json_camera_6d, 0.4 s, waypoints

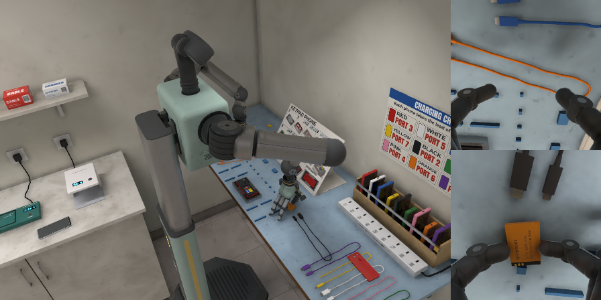R 292 257 1642, 10 80 59, -78 43 -45, 27, tips 0 -25 129, 23 87 141, 0 20 131, -23 87 141. L 95 -17 1952, 10 80 59, 90 -33 29, 64, tips 0 42 140, 23 -103 129, 0 -39 141, -23 -103 129. Base. Camera 2066, -10 -80 -59
{"right": {"position": [0.292, 0.257, 1.642], "rotation": [0.614, 0.420, -0.668, -0.783, 0.426, -0.452], "gripper": 0.027, "thumb": [0.000, -0.025, 0.129], "index": [0.023, 0.087, 0.141], "middle": [0.000, 0.020, 0.131], "ring": [-0.023, 0.087, 0.141]}, "left": {"position": [0.095, -0.017, 1.952], "rotation": [-0.423, -0.503, 0.753, 0.901, -0.326, 0.288], "gripper": 0.064, "thumb": [0.000, 0.042, 0.140], "index": [0.023, -0.103, 0.129], "middle": [0.000, -0.039, 0.141], "ring": [-0.023, -0.103, 0.129]}, "base": [0.000, 0.000, 0.000]}

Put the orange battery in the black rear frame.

{"right": {"position": [0.290, 0.244, 1.632], "rotation": [0.614, 0.419, -0.668, -0.783, 0.425, -0.453], "gripper": 0.012, "thumb": [0.000, -0.020, 0.128], "index": [0.023, 0.079, 0.145], "middle": [0.000, 0.013, 0.128], "ring": [-0.023, 0.078, 0.145]}, "left": {"position": [0.095, -0.017, 1.952], "rotation": [-0.423, -0.503, 0.754, 0.901, -0.326, 0.288], "gripper": 0.064, "thumb": [0.000, 0.041, 0.139], "index": [0.023, -0.102, 0.129], "middle": [0.000, -0.039, 0.141], "ring": [-0.023, -0.102, 0.129]}, "base": [0.000, 0.000, 0.000]}
